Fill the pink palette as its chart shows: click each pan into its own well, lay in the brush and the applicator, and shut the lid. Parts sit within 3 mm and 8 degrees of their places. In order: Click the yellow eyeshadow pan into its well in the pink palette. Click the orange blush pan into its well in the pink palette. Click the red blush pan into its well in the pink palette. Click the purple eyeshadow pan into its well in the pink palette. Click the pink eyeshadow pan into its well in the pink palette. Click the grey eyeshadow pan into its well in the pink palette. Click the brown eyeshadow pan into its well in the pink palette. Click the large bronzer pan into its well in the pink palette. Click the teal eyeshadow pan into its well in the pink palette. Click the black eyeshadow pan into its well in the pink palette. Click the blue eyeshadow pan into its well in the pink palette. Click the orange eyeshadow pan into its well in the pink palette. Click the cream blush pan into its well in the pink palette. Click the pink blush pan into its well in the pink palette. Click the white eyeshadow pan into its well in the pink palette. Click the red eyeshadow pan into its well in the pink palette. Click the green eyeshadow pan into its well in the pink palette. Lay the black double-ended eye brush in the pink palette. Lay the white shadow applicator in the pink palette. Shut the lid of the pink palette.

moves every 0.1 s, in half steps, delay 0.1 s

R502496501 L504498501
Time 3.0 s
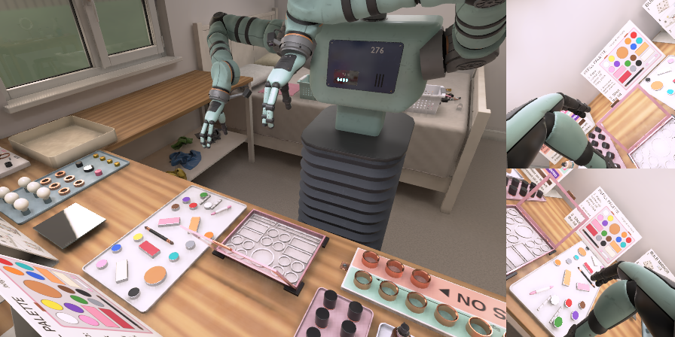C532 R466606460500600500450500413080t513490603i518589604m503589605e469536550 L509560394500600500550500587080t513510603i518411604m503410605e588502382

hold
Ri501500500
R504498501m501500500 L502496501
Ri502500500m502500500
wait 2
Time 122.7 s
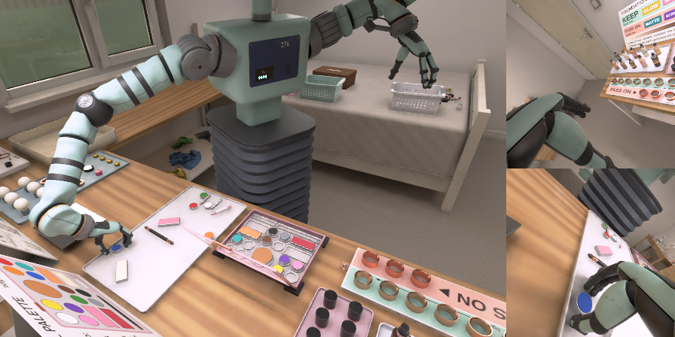C532 R394658399500600500581500558034t513516605i520562605m505562605e391570438 L595560440500600500448500585080t513510603i518411604m503410605e627508522

Rt500504500i499498500m500498500
Rt500501500i500499500m500499500
Rt500503499i499498499m500498499
Rt501509498i500494499m500495499
Rt501513497i499492499m500493498
Rt501513497i499493499
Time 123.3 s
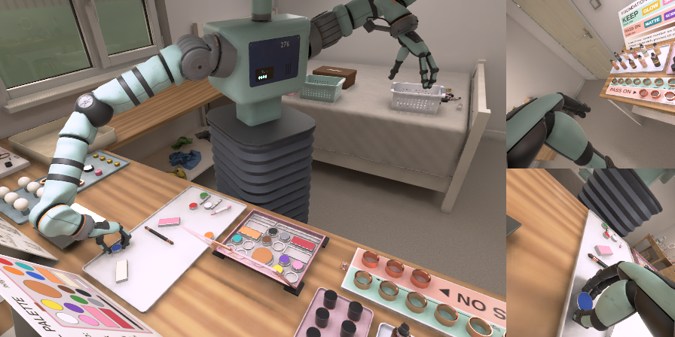C532 R394658399500600500581500558022t513522605i520557605m505557605e391570438 L595560440500600500448500585080t513510603i518411604m503410605e627508522

Rm500494498
hold
hold
R505486503500502500500
R512476503
R526464505500506500500
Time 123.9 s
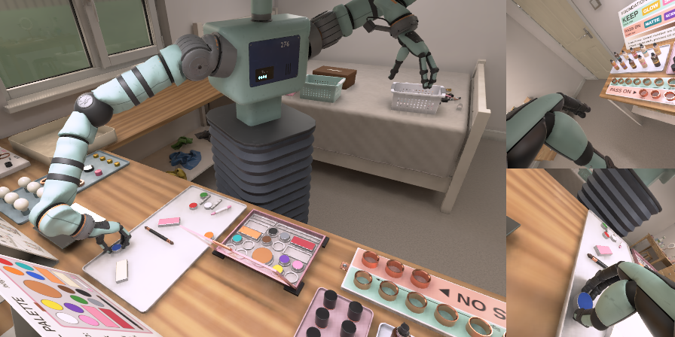C532 R395656399500600500582500558021t513522605i520556606m505556605e390567438 L595560440500600500447500585080t513510603i518411604m503410605e627508522

R540454505498508499500
R565460506498512499500e482474524
R587472506501518498500
R598490507501520498500
R601506506499520497500
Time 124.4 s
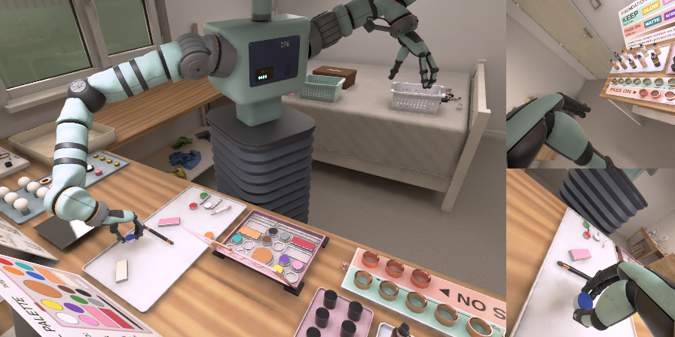C532 R412648400499600500588501548021t513522605i520556606m505556605e386562443 L596560441500600500447500585080t513510603i518411604m503410605e627508522

R601512506499520497500
R603510507500522500500
R603504507500522500500
R604500508499520497500e512540503
R604498508499520497500
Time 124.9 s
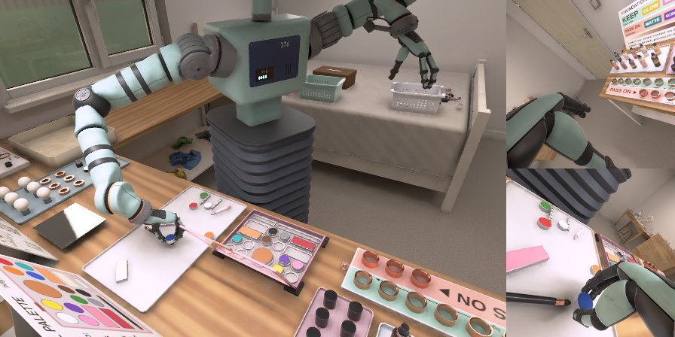C532 R440651401499600500595501530021t513522605i520556606m505556605e388571444 L595560440500600500447500585080t513510603i518411604m503410605e627508522

R603494507498522499500
R602492504498522499500
R603494503499520497500
R603496500499520497500
R599498498498520499500
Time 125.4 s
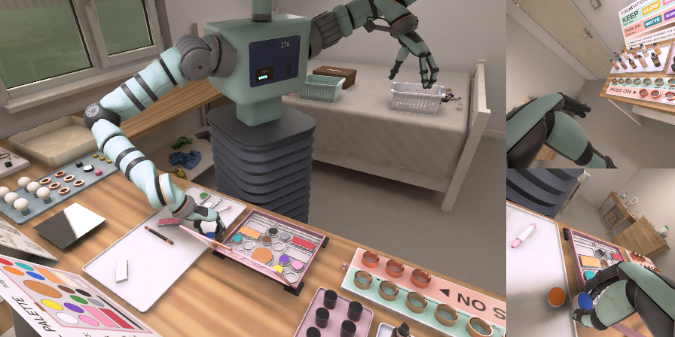C532 R468651401500600500599500511021t513522605i520556606m505556605e395581439 L596560440500600500447500585080t513510603i518411604m503410605e627508522

R588498497498518499500
R570498498498514499500
R550500499500510500500
R533500500500506500500
R516498501
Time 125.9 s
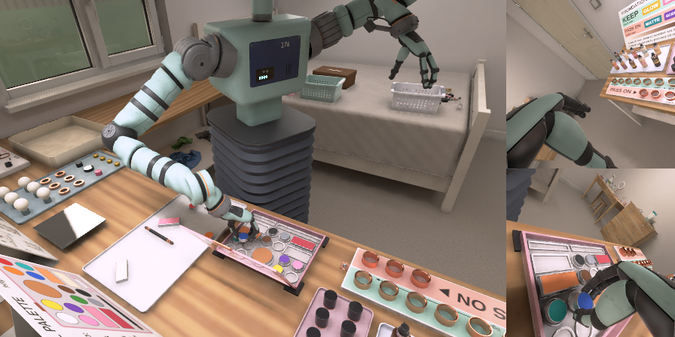C532 R487651400499600500600501497021t513522605i520556606m505556605e405591434 L596560440500600500447500585080t513510603i518411604m503410605e627508522

hold
hold
hold
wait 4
R500512500
R500524500
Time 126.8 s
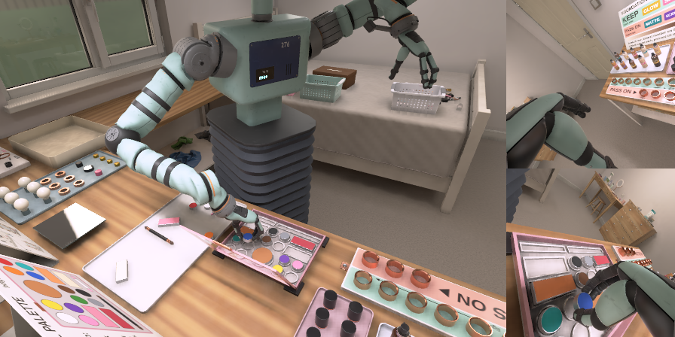C532 R488652400500600500600500497021t513522605i520556606m505556605e405591435 L596560440500600500447500585080t513510603i518411604m503410605e627508522

R502522501
R501512503t501509498i499495499m500496499
R499504502t500503500i500498500m500498500
Rt500499500i500501500m500501500
Rt500499500i500501500m500501500
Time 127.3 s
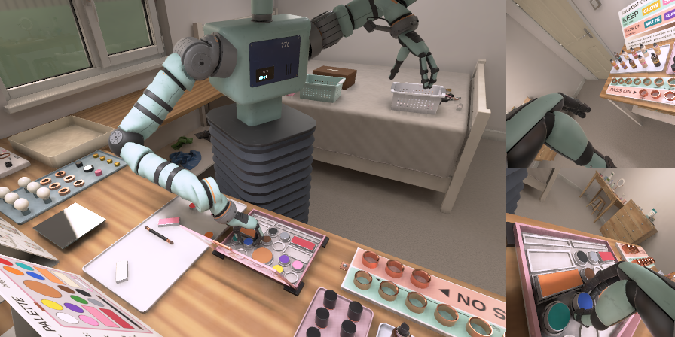C532 R489657399500600500600500497023t512521605i520556606m505557606e407593435 L596560440500600500448500585080t513510603i518411604m503410605e627508522

Rt500498500i500502500m500502500
Rt500498500i500503500m500503500
Rt500497500i500503500
Rt500498500
hold
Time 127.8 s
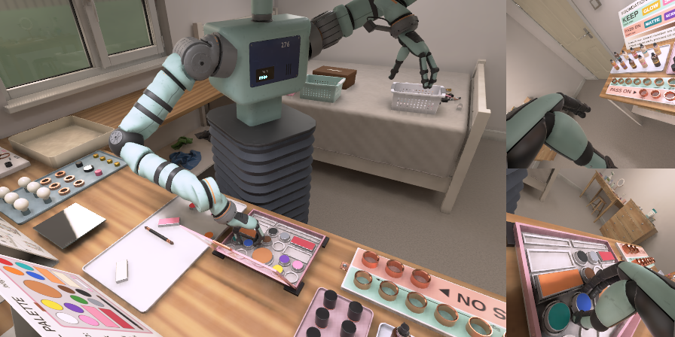C532 R489657399500600500600500497030t512518605i520561606m505560606e407593435 L596560440500600500447500585080t513510603i518411604m503410605e627508522

hold
R499496502
R499486502t501500500
R501478503
R501484503
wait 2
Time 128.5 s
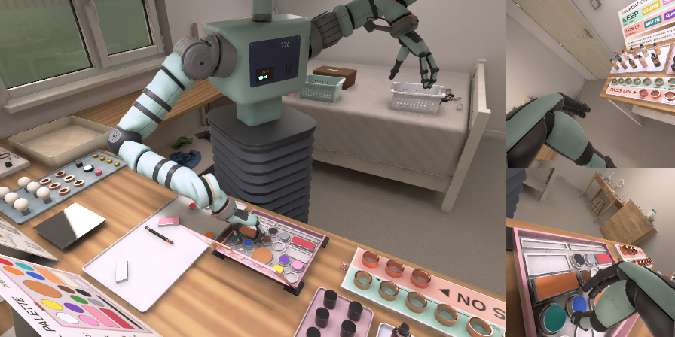C532 R489654400500600500600500497030t513518605i520561606m505560606e406592435 L596560440500600500447500585080t513510603i518411604m503410605e627508522

Rt500504500i500495500m500497500
Rt500507500i500493500m500494500
Ri500493500
Rt500506500i500495500m500494500
Rt500504499i499496499m500498499
Ri500499500m500498500
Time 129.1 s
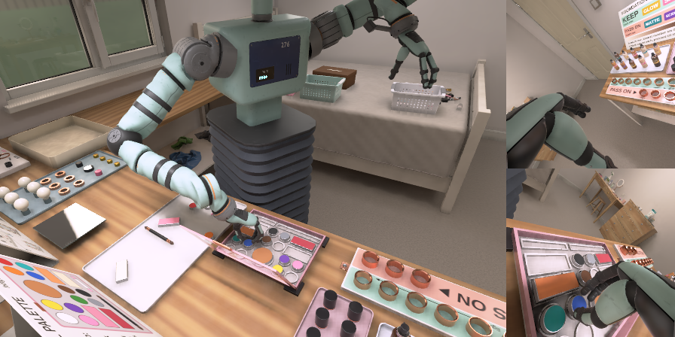C532 R489654400500600500600500497016t513525605i520553606m505554606e406592435 L596560440500600500448500585080t513510603i518411604m503410605e627508522

hold
R499502502
R499506502
R499508502
R499508502
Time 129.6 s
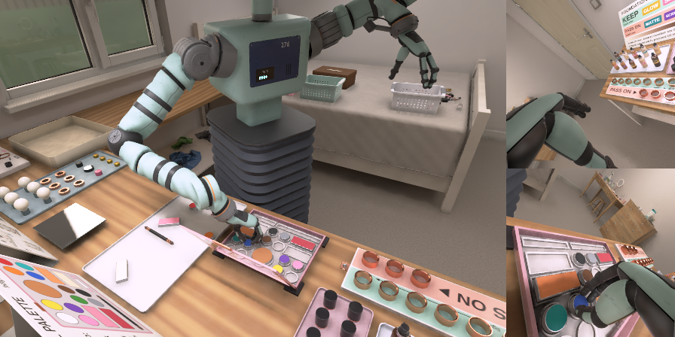C532 R489655399500600500600500497013t513527604i520553606m505552605e406593435 L596560440500600500448500585080t513510603i518411604m503410605e627508522

Rt499499501
Ri500500499
R497504501501502498500
hold
R496504502500500500500
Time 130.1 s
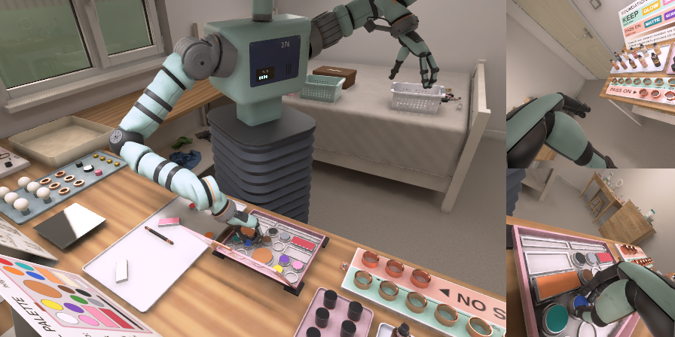C532 R489656400501600500600499496013t513527605i520552605m505552605e406593436 L596560441500600500448500585080t513510603i518411604m503410605e627508522

hold
hold
R493490503502494501500t499497499i500503500m500504501
R488476504502488501500t499490499i500508500m500511501
R481468507500484500500t500486499i500512500m500514500
R475468510500478500500t500489500m500510499
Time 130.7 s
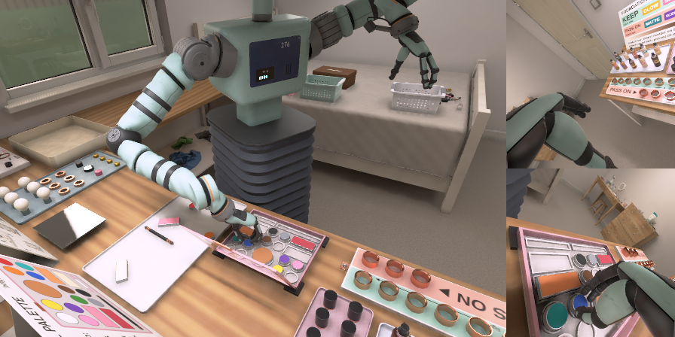C532 R487653400500600500600500503023t512522604i520557605m505558606e404589434 L596560440500600500448500585080t513510603i518411604m503410605e627508522

R465478513500472500500
R460488514500468500500m500501500
R457494515500466500500
R454498515500466500500
R452498514500466500500
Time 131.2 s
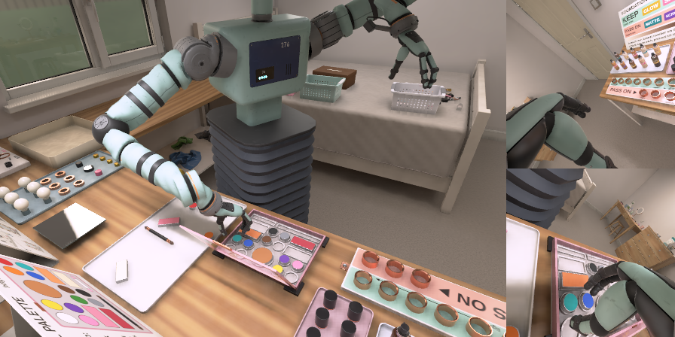C532 R477649403501600500595500531039t512513604i520565605m505566605e398580432 L596560441500600500447500585080t513510603i518411604m503410605e627508522

R454498515502466501500
R454500515502466501500
R457500515500468500500
R464500512500472500500
R469500511501478503500
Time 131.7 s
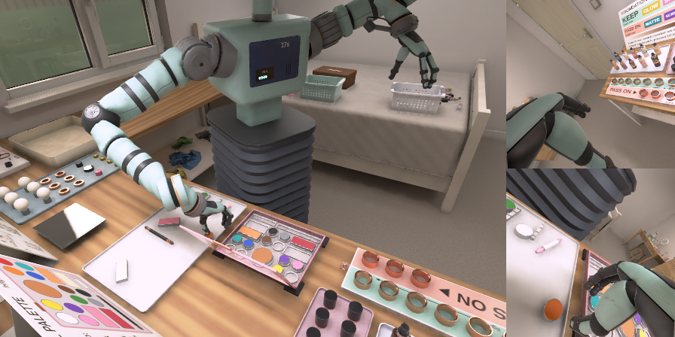C532 R464649407501600500581499559039t512513604i520565605m505565605e396573431 L596560440500600500448500585080t513510603i518411604m503410605e627508522

R477498509499484502500
R486498507500488500500
R492498505
hold
hold
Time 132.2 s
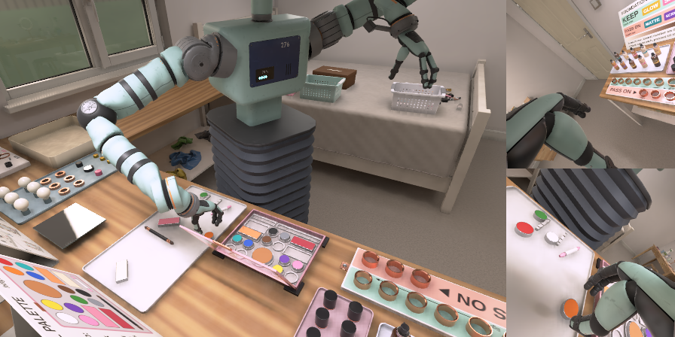C532 R460650409501600500574499568039t512513604i520565605m505565605e395571430 L596560440500600500448500585080t513510603i518411604m503410605e627508522

R502516501499498502500
R500536500
R497534501
R499524502
R501512503
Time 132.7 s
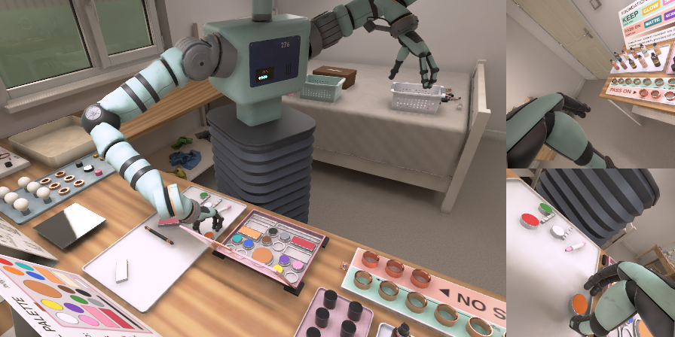C532 R459657408500600500573500568039t512513604i520565605m505565605e398576430 L596560440500600500448500585080t513510603i518411604m503410605e627508522

hold
hold
Rt501503500i500498500m500497500
Rt501509500i500492500m500492500
Rt500512500i500489500m500488500
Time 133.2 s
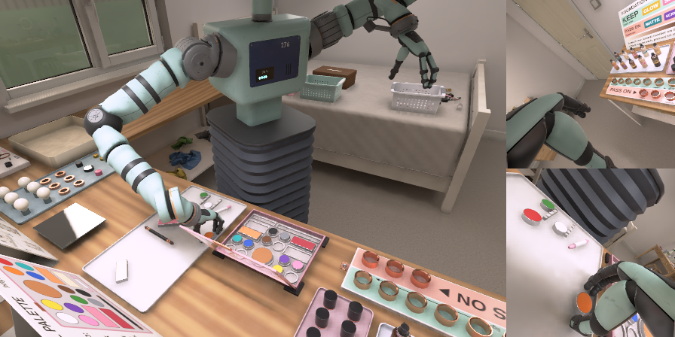C532 R460658409500600500573500568035t513515604i520563605m505563605e398576430 L596560440500600500447500585080t513510603i518411604m503410605e627508522

Rt500501500i500499500m500499500
Rt500505499i499499500m500498499
Rt501509498i499497499m500497498
Rt501513497i499494499m500493498
hold
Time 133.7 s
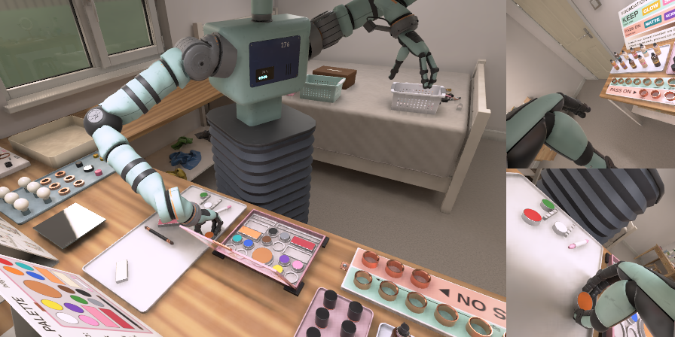C532 R460658408500600500573500568022t513523604i520558605m506557605e398576430 L596560440500600500448500585080t513510603i518411604m503410605e627508522

Ri500494499
hold
hold
R503486499500504500500i499495499
R507476497500508500500
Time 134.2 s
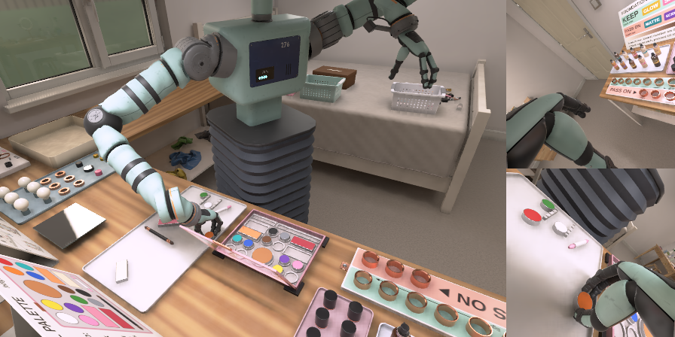C532 R460657408500600500574500567022t513523604i520557605m506557605e397576430 L596560440500600500448500585080t513510603i518411604m503410605e627508522

R510466495500514500500
R514462493500520500500
R520468487500528500500
R526480481500534500500
R529494481500534500500
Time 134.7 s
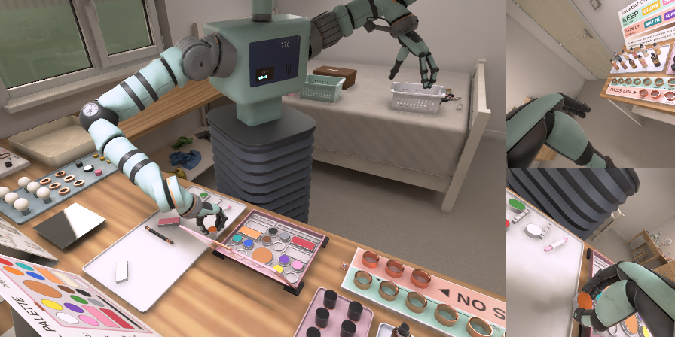C532 R465649405499600500587500549022t513523604i520557605m506557605e396574431 L596560440500600500447500585080t513510603i518411604m503410605e627508522

R530502484498534499500
R530506484498534499500
R530504484498536499500e507530514
R530500484498536499500
R529498485500534500500
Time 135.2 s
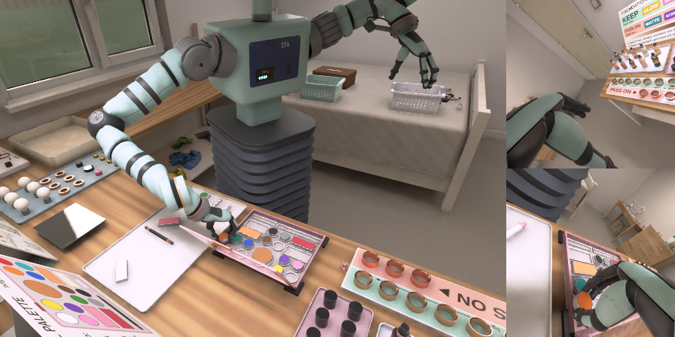C532 R473651399500600500598500518022t513523604i520557605m506557605e398581434 L596560440500600500448500585080t513510603i518411604m503410605e627508522

R528498482500534500500
R528498482498534499500
R527498484498534499500
R527498484498534499500
R523498486500530500500
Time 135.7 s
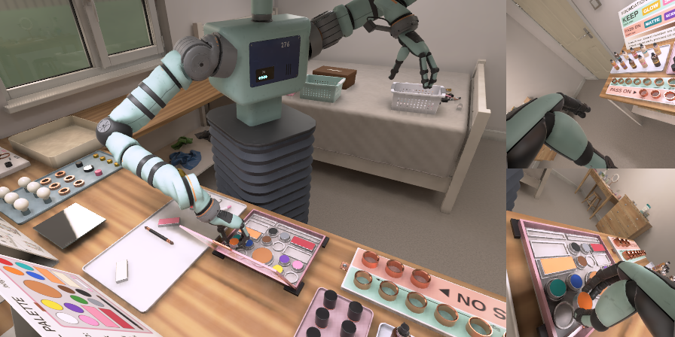C532 R481651394500600500599500485022t513523604i520557605m506557605e401587436 L596560440500600500447500585080t513510603i518411604m503410605e627508522

R517496489500524500500
R513496492498518499500
R508498495498512499500
R503498499
hold
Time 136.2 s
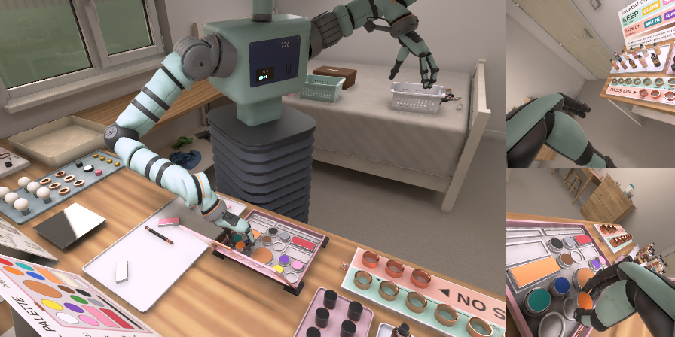C532 R484651391500600500596500471022t513523604i520557605m506557605e403591437 L596560440500600500448500585080t513510603i518411604m503410605e627508522

hold
R500512500
R500526500499500502500
R500522500
R501512503t501507498i499496499m500496499
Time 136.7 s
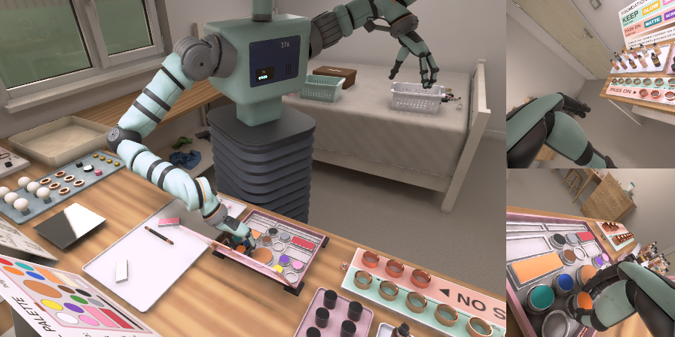C532 R484656391499600500596500471022t513523604i520557605m506557605e405593438 L596560440500600500447500585080t513510603i518411604m503410605e627508522

R501506503t500503500i500499500m500499500
R499500502t500499500i500501500m500501500
Rt500499500i500502500
Rt500499500i500502500m500502500
hold
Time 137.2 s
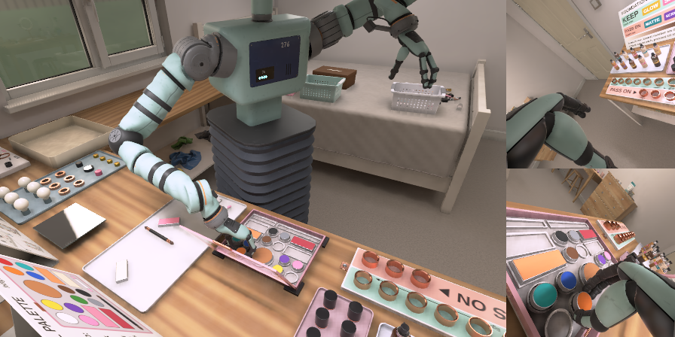C532 R484657391499600500596500471025t513521604i520559605m506558605e405594438 L596560440500600500447500585080t513510603i518411604m503410605e627508522

R501496503t500499500
R501486503
R499478502
R499484502
Rt500499500m500501500
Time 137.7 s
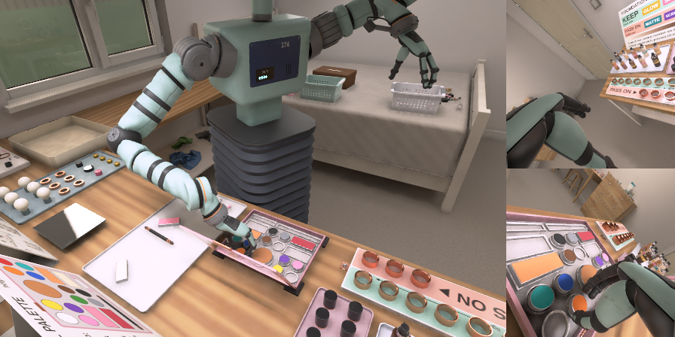C532 R484654391499600500596501471027t513520604i520560605m506559605e404593438 L596560440500600500448500585080t513510603i518411604m503410605e627508522

Ri500501500
Rt500502500i500497500m500497500
Rt500504500i500495500m500495500
hold
Rt500504500i500495500m500495500
Rt500503500i500496500
Rt500503500
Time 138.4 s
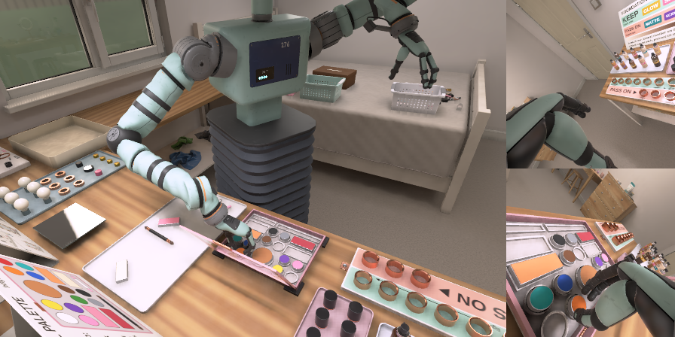C532 R484654391499600500596500471018t513524604i520554605m506554605e404593438 L596560440500600500448500585080t513510603i518411604m503410605e627508522

hold
Rt501506499i499496499m499496499
Rt500499500i500499500m499500500
R501500503t500503499i500498499m500498499
R499506504t500498501i500502501m500501501
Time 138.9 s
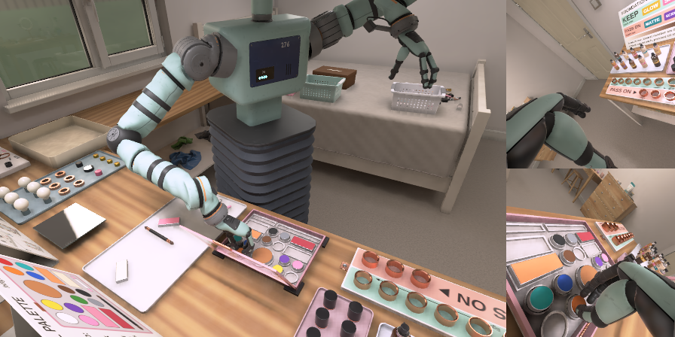C532 R484654391499600500596501471011t513527604i520550605m505551605e404593438 L596560440500600500447500585080t513510603i518411604m503410605e627508522

R501508503i500502500
R499508502t500499501
Rm500501500
hold
Ri501503501m500502501
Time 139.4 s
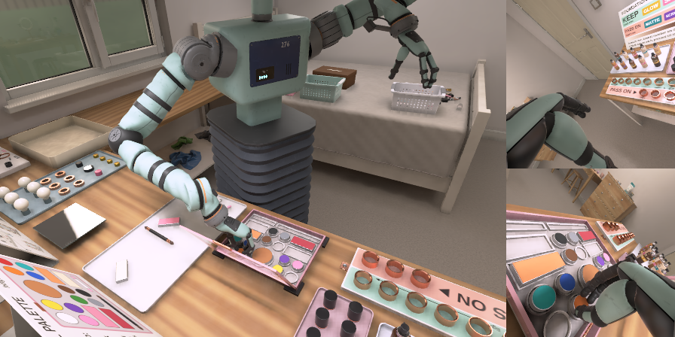C532 R484656391500600500596500471011t513527605i520550604m505551604e405593438 L596560441500600500448500585080t513510603i518411604m503410605e627508522

hold
R496502502t500497500i501506502m501506501
R491490503500498500500t499490500i501514501m501513501
R481476507500496500500t499483499i501520500m501519500
R469462511500492500500t500488500i500514500m500512500
R452454514502488501500t500494500i499504500m499504500
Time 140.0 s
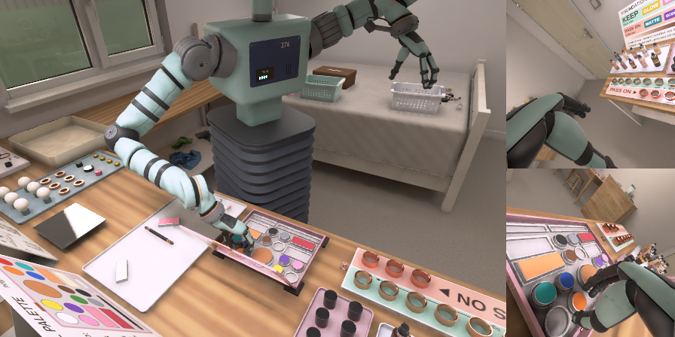C532 R480651392500600500597500474041t512514604i521567605m506567605e401589439 L596560440500600500448500585080t513510603i518411604m503410605e627508522

R433456519502482501500i499498500m499498500
R418462520500478500500
R409474515500476500500
R405484507500476500500i500499500
R402494493500476500500
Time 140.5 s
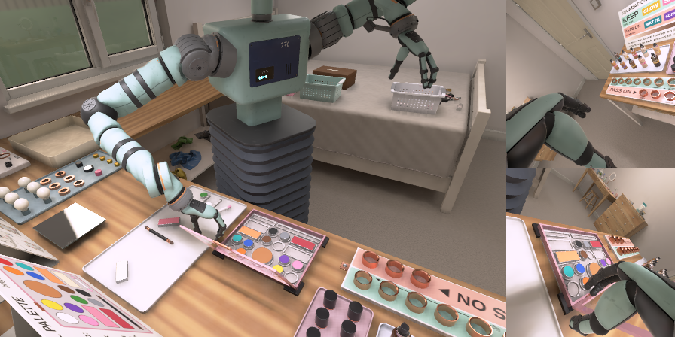C532 R458643396500600499600500494040t512513605i520566605m505565605e388571444 L595560441500600500448500585080t513510603i518411604m503410605e627508522

R404502483502476501500
R405508474502478501500
R406512468500478500500
R409512464499480502500
R408512466499480502500
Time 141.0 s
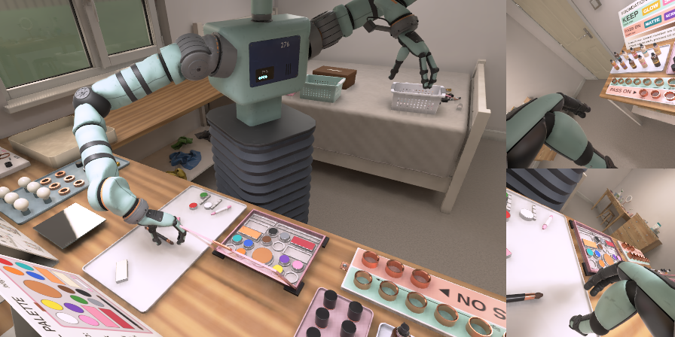C532 R432646389501600500599499515040t512513605i520565605m505565605e388567443 L596560440500600500448500585080t513510603i518411604m503410605e627508522

R408512466499480502500
R411510468501480503500
R422510473501482503500
R439506477499486502500
R456504483499490502500
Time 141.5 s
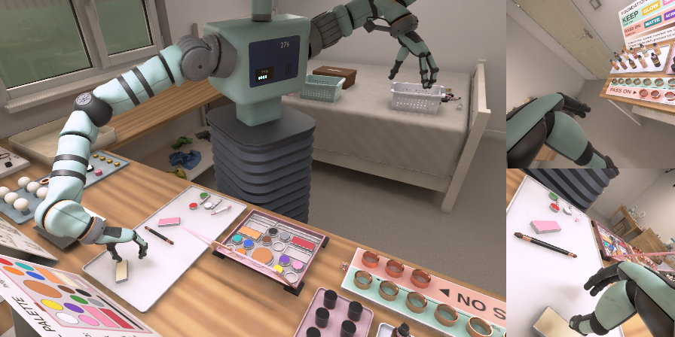C532 R410649381501600500595499531040t512513605i520565605m505565605e393569433 L595560440500600500448500585080t513510603i518411604m503410605e627508522

R470502490501494503500
R483500496
R494498501499498502500
R501496503
hold
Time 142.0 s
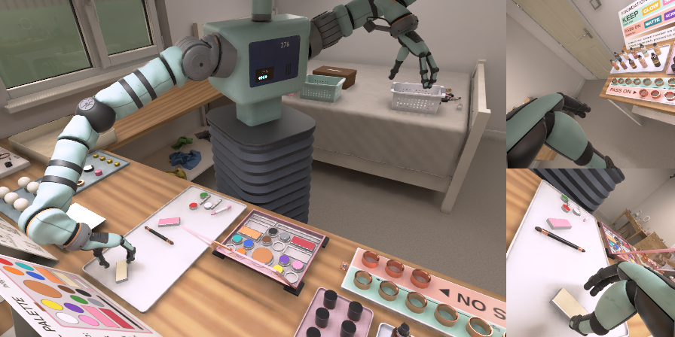C532 R406650379500600500594500535040t512513605i520565605m505565605e395570430 L595560440500600500447500585080t513510603i518411604m503410605e627508522

R501500503
R501518503
R502534501
R500532500499502502500
R502522501
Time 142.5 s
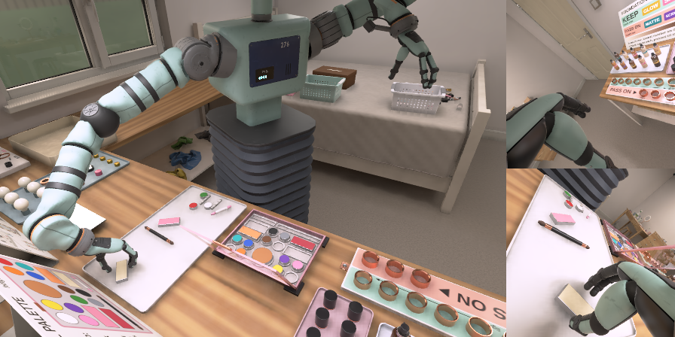C532 R406656379500600500594500534040t512513605i520565605m505565605e398575428 L595560440500600500448500585080t513510603i518411604m503410605e627508522

R501510503
hold
hold
Rt500503500i500497500m500497500
Rt500509500i500491500m500492500
Rt500512500i500488500m500488500
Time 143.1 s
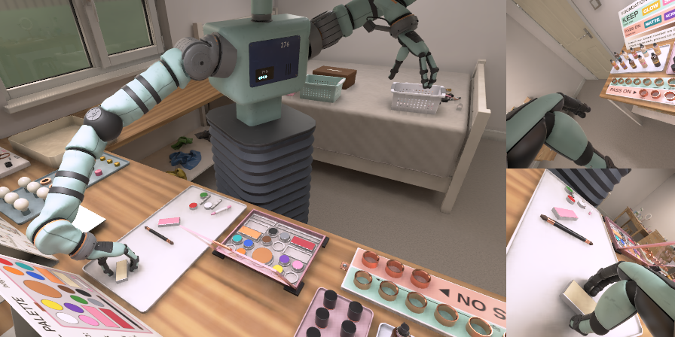C532 R406658379500600500594500534034t512515605i520562605m505563605e399576428 L595560440500600500447500585080t513510603i518411604m503410605e627508522

Rt500503500i500499500m500499500
Rt501506499i500498499m500497499
Rt501511497i499496498m500496498
Rt501512497m500494498
Rt501512497i499493499m500493498
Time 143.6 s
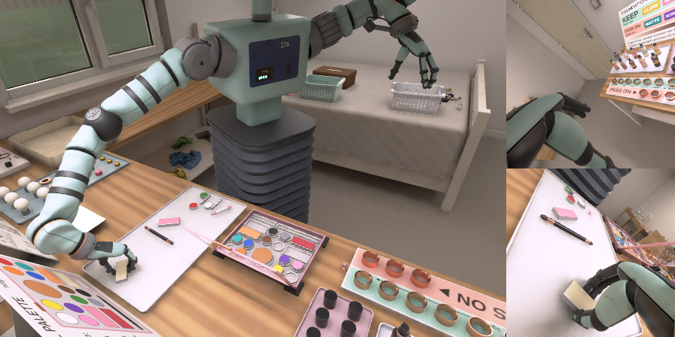C532 R406658379500600500594501534024t513522604i520558605m505558605e399576428 L595560440500600500448500585080t513510603i518411604m503410605e627508522

hold
hold
R507486504500498500500
R512476508
R523464515500496500500
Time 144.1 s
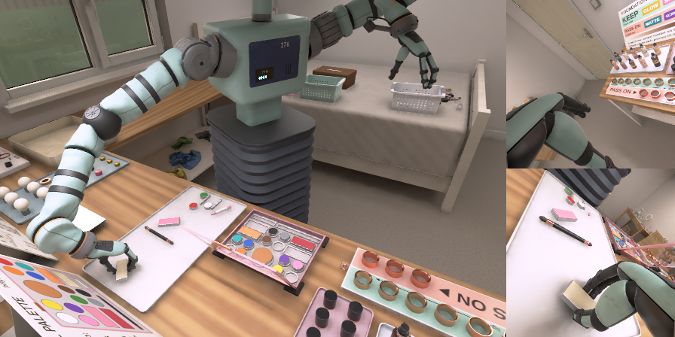C532 R407656380499600500594501535023t513521604i520557605m505557605e397574429 L595560440500600500447500585080t513510603i518411604m503410605e627508522

R537454524500492500500
R560458536500488500500e471472526
R581470548501484498500
R589488551501482498500
R593504551501482498500
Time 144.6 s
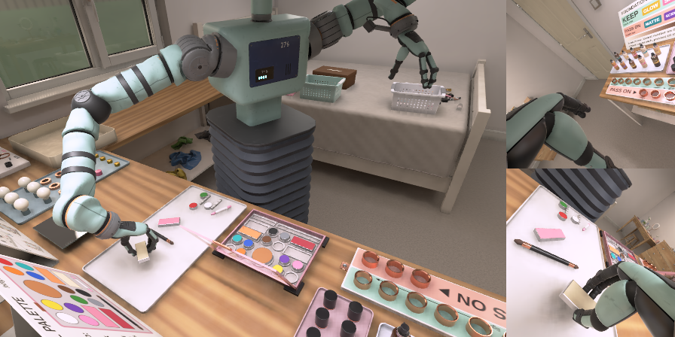C532 R424648389498600499589502546023t513521604i520557605m505557605e391566436 L595560441500600500447500585080t513510603i518411604m503410605e627508522

R595512552501482498500
R594510554499482497500
R592506553499480497500
R594502554501480498500
R595500552501480498500
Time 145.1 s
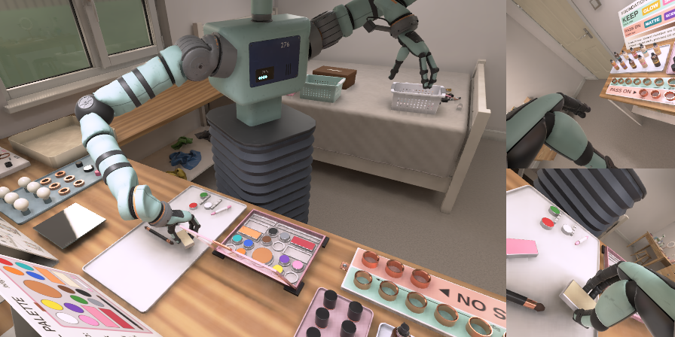C532 R450651403499600499579501561023t513521604i520557605m505557605e393571434 L595560440500600500447500585080t513510603i518411604m503410605e627508522

R595498548501480498500e529540481
R599496543501480498500e540546476
R599496538501478498500
R599494535501476498500
R598496533500478500500
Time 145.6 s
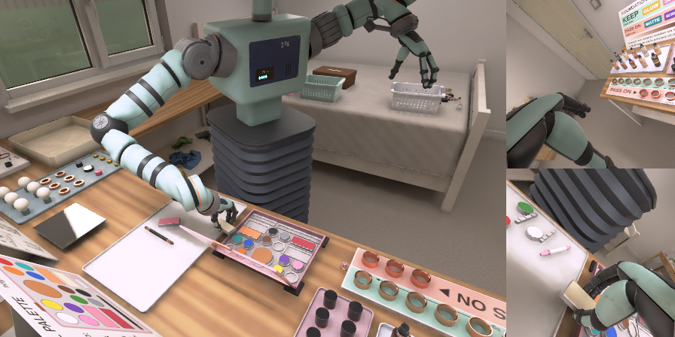C532 R477651413500600500565501576023t513521604i520557605m505557605e405583426 L596560440500600500447500585080t513510603i518411604m503410605e627508522

R585496527500480500500
R568498520500484500500
R548498514499488497500
R531498511499492497500
R516498508
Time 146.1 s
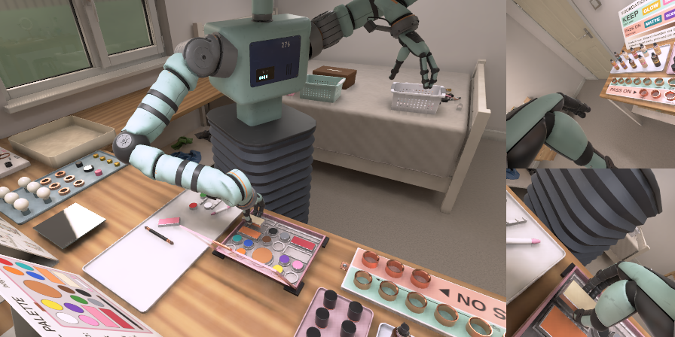C532 R494651418500600499553501585023t513521604i520557605m505557605e418589419 L596560440500600500447500585080t513510603i518411604m503410605e627508522

hold
hold
hold
R498508499t500511497m500495498
R499516497
R498516499
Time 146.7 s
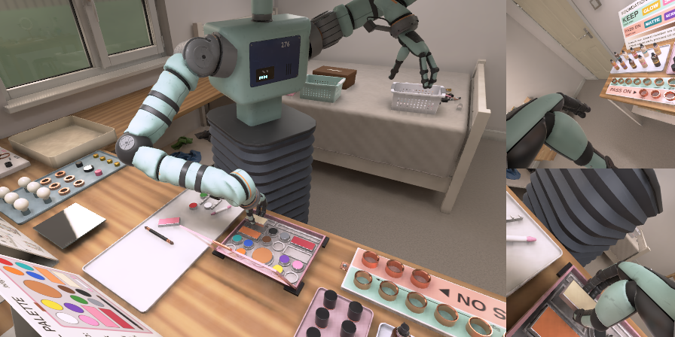C532 R495653418500600500553500585023t512521604i520557605m506557605e419591419 L596560441500600500447500585080t513510603i518411604m503410605e627508522

R499512502t500509498i500496499m500496499
Rt500503500i500499500m500499500
Rt500499500i500501500m500501500
Ri500502500m500501500
Rt501498500i500502500m500502500
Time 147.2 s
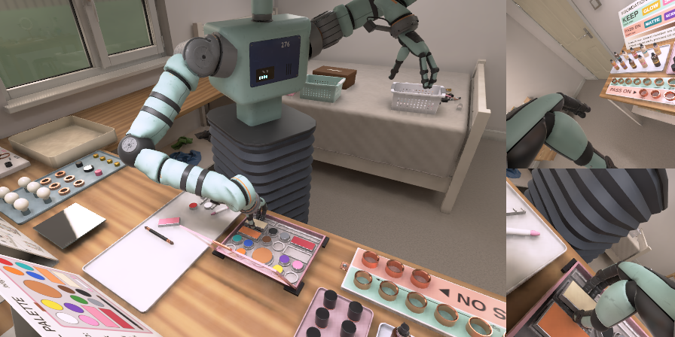C532 R495655418500600499553500585026t512520604i520559606m506559605e419591420 L596560441500600500448500585080t513510603i518411604m503410605e627508522

Rt501498500i500502500m500502500
hold
Rt500497500
Rt500497500
R499492502
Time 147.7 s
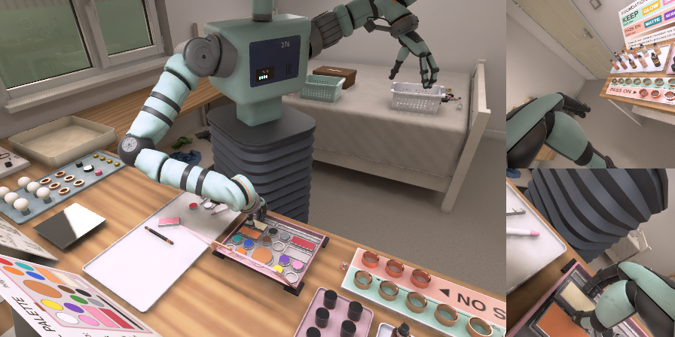C532 R495655418500600499553500585029t512519604i520561606m506561605e419591420 L596560441500600500447500585080t513510603i518411604m503410605e627508522

R500486500t500501500i500496500m500497500
R500488500t500504500i500494500m500495500
Ri500494500m500495500
Rt500504500i500494500m500495500
Rt500504500m500495500
